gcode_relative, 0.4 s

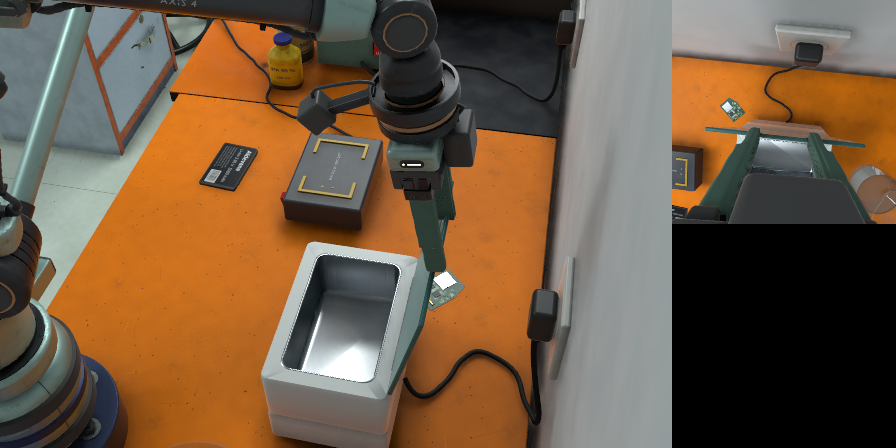R 407 149 1031, 15 6 -99, 1 -100 -6, 50. Camera 462 -348 1567, -20 66 -72, 97 24 -5

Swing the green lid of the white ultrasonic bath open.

G91 G1 X1.4 Y0.3 Z-0.4 A-0.2 B0.2 C-0.1 S66.4
